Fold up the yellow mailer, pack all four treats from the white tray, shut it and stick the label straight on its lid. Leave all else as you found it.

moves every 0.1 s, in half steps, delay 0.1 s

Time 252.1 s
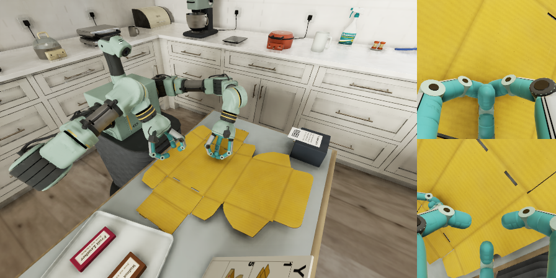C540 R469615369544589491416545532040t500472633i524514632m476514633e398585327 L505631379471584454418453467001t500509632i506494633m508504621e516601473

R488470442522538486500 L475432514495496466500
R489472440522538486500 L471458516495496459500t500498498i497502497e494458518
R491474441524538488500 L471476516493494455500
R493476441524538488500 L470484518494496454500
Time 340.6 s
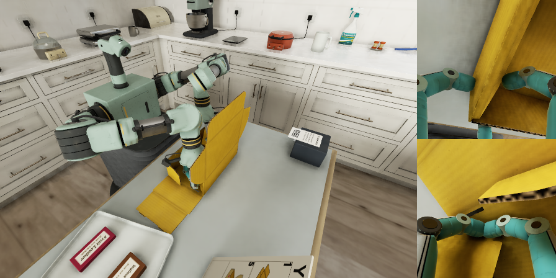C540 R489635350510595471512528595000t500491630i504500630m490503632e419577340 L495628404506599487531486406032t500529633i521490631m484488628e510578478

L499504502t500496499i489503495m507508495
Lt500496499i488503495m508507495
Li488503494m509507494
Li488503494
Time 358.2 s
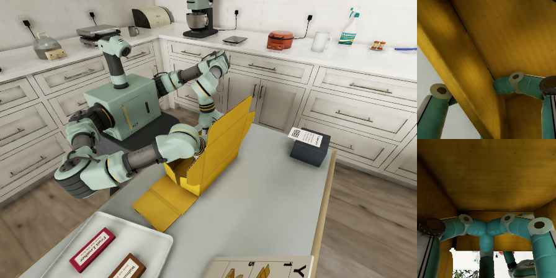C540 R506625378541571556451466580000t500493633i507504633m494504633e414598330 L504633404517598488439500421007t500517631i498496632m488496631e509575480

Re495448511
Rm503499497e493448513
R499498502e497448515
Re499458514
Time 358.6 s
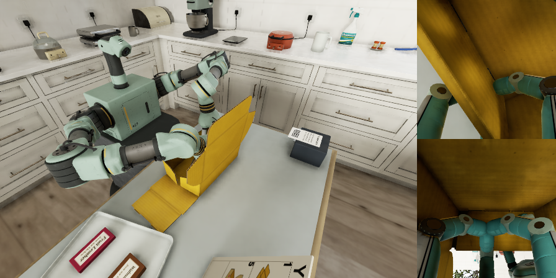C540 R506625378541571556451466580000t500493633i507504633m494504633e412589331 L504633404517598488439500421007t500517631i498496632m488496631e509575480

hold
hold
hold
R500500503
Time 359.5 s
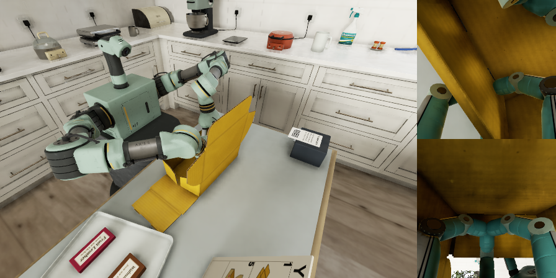C540 R507628381542571556451465580000t500493633i507504633m494504633e414585333 L504633404517598488439500421007t500517631i498496632m488496631e509575480

R514520528500502500500
R511510523
R510502517
R508500516m504498498
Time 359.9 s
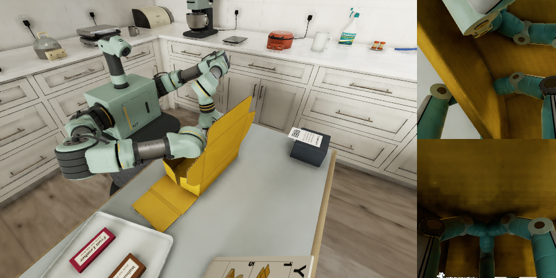C540 R510632386542571556452465581000t500493633i507504633m494504633e417586335 L504633404517598488439500421007t500517631i498496632m488496631e509575480

R508498513
R506498509
hold
R500498503
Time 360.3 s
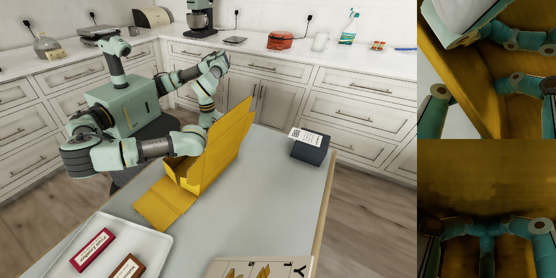C540 R512633388542571556452465581000t500493633i507504633m494504633e419586336 L504633404517598488439500421007t500517631i498496632m488496631e509575480

hold
hold
R502500504i496498498
R501502506
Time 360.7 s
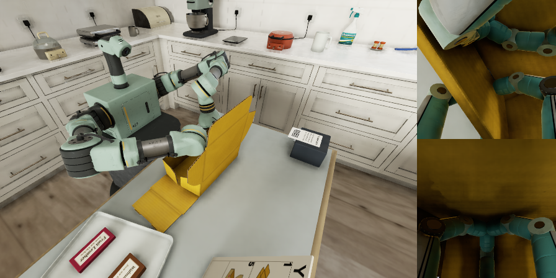C540 R512633388543571556452465581000t500493633i507504633m494504633e419586336 L504633404517598488439500421007t500517631i498496632m488496631e509575480

R503508507m503498497
R503514507
R503518507
R504522508 Lt500488493i484513483m518508487
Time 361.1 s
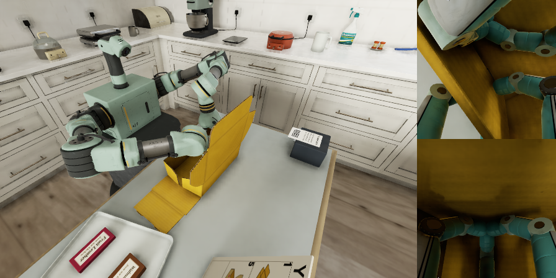C540 R512633388543571556452465581000t500493632i506504633m494504633e419586336 L504633404517598488439500421007t500517631i498496632m488496631e509575480

R504522508t500505497i494495495m507496495 L498502499t500496497i494505495m507503496
Rt500511492i486490487m516491486 Lt500501500i501500500m500500501
Rt500517486i479486478m522487477 Lt500502500i502499500m498499500
Ri479486477m523487476 Lt500504500i502499499m498499500
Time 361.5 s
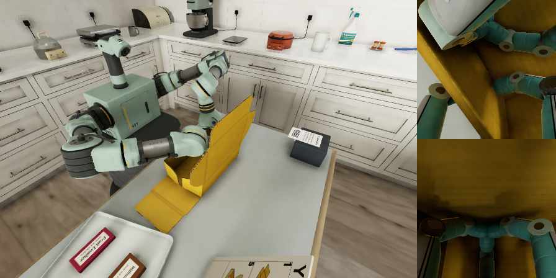C540 R512633388543571556452466581000t500494631i505505632m494504632e420587336 L504634404517598488439501421008t500518631i499495633m487495632e509575479

Rt500517487i480486478m523486477 Lt500505500i503499499m497499499
L500498500t500509501i518493499m492495500
Lt500505501i524490499m492494501
Lt500501501i524491499m493494501
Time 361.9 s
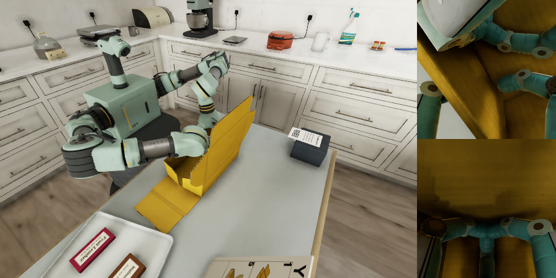C540 R512633388543571556452465581000t500495631i504505632m494504632e420587336 L504634403517598488439500421022t500525631i509491631m482492631e510576479

Li510497501m498497501
Rt500516486 Li501501502
Li496503502
Lm501501500
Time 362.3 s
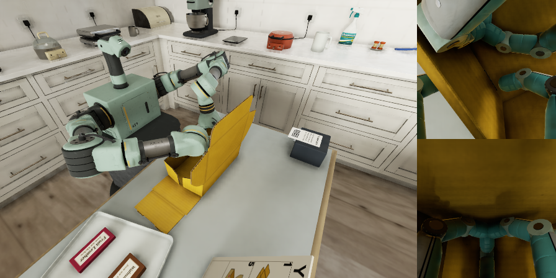C540 R512633388543571556452465581000t500495631i504505632m494504632e420587336 L504634403517598488439500421035t500525632i523486632m478487632e509576479

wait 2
L500496503
Ri480486478
hold
L500496500
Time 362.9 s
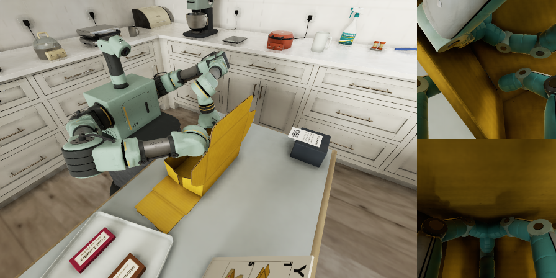C540 R512633388543571556452465581000t500495631i504505632m494504632e420587336 L504634403517598488439500421032t500524632i521488633m479488632e509575479

hold
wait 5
L500498503
L501498506
L503498507
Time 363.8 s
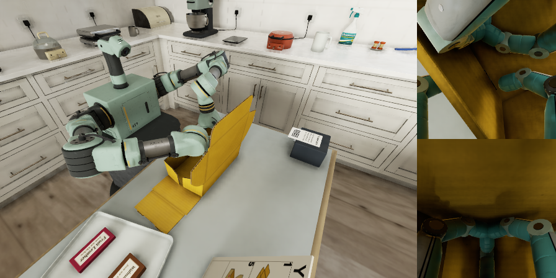C540 R512633388543571556452465581000t500495631i504505632m494504632e420587336 L504633403517598488439500421032t500524632i521488633m479488632e509575479

hold
hold
hold
L500476503497500508500
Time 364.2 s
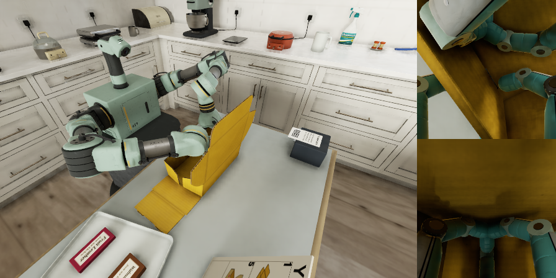C540 R512633388543571556452465581000t500495631i504505632m494504632e420587336 L504633404517598488439500421032t500524632i521488633m479488632e509575480

L502454504494500515500
L504434505489498522500
L505430506490498525500
L505432504488498526500
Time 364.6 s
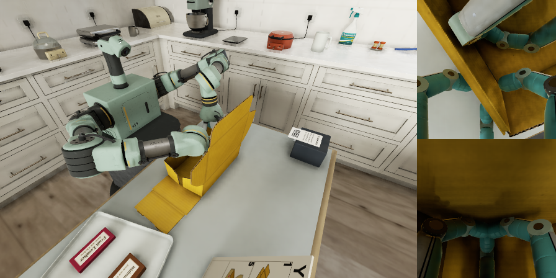C540 R512633388543571556452465581000t500495631i504505632m494504632e420587336 L504626404509598484440492420032t500524632i521488633m479488632e509574482

L503436502491500526500t500497501i496502500m503502501
L501446498492502524500t500496501i495503500m504502501
L499460494496502522500t500496500m504502500
L495476489498502516500t500496500i495503500m505502500
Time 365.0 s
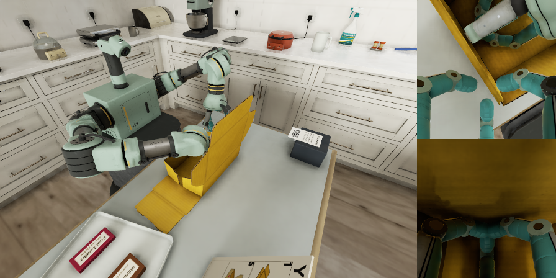C540 R512633388543571556452465581000t500495631i504505632m494504632e420587336 L504616404494598479442480421026t500521633i517490633m482490633e509573485

L493490490t500496500i495503500m505503500
L493498490500500503500t500496500i495503500m505503500
L493502493t500496500i495503500m505503500
L494504491501500498500t500496500i495503500m505503500
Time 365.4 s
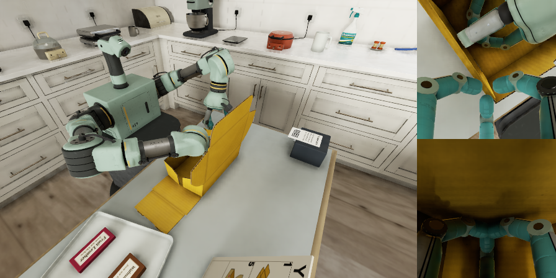C540 R512633388543571556452465581000t500495631i504505632m494504632e420587336 L503614402489597479443477422014t500517633i512493633m487493633e509573483

L493504493t500495500i495503500m505503500
Lt500495499i495503499m505503499
L498500499t500495499i495503499m505503499
L502504501t500495500m504502500
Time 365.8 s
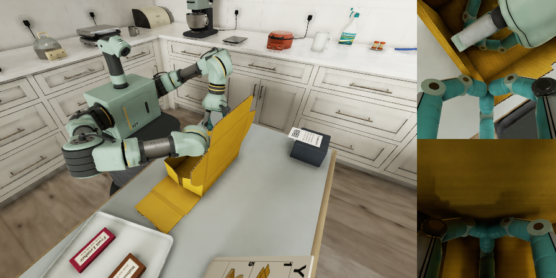C540 R512633388543571556452465581000t500495631i504505632m494504632e420587336 L502615400490597480442477421002t500511633i506496633m492496633e509573481

L502510501t500495500
L500514503t500495500
L499514502t500498498i495503497m505502497
L499514502t500497498i494503496m506503496
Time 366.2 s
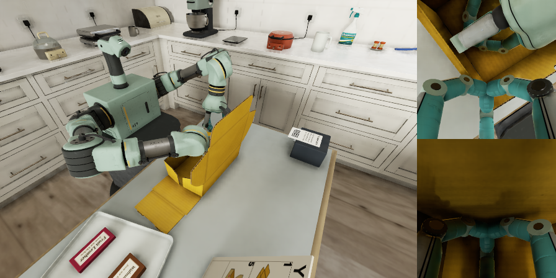C540 R512633388543571556452465581000t500495631i504505632m494504632e420587336 L502616400490597480442477422000t500508634i506496634m493496635e509574481

L500514500t500497497m506503496
L500514500502500501500t500497498
hold
Li495503496
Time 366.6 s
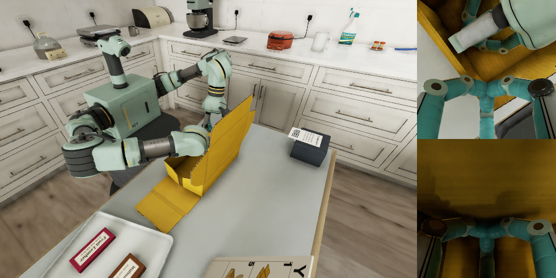C540 R512633388543571556452466581000t500495631i504505632m494504632e420587336 L502617400490597480442477421000t500508633i506497634m494497633e509574481

Li496503497m504503498
hold
hold
hold
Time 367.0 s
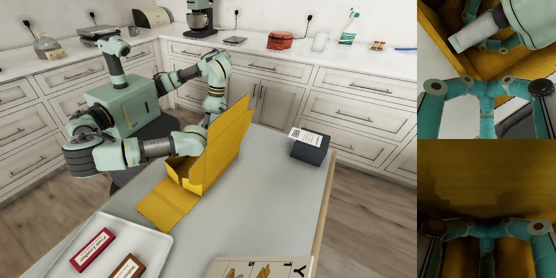C540 R512633388542571556452466581000t500495631i504505632m494504632e420587337 L502617400489597480442478421000t500508633i506497633m494497633e509574481

L500516500t500498499i496502497
L501522498
L500528497i497502497m503502498
L500534497t500498499m503502498
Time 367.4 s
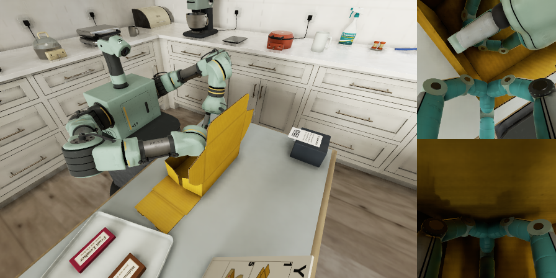C540 R512633388543571556452466581000t500495631i504505632m494504632e420587337 L501617400489597480442478421000t500508632i506498633m494498633e509574481

L500538497
L500542497
Lm502501499
Li497502499
Lt500499500
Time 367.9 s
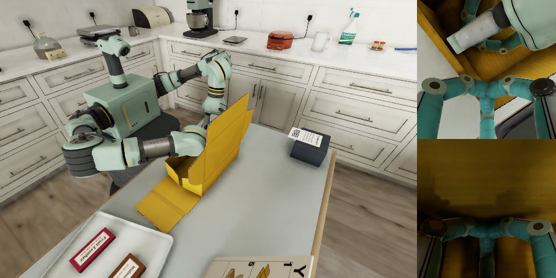C540 R512633388543571556452466581000t500495631i504505632m495504632e420587336 L501618400490597480442478421000t500508631i507498632m495498631e509575480

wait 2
L501546496i498501499
L499550494t500499501m501500500
hold
L499548494i498501500m501499500
L501536496
L501524498m501499501
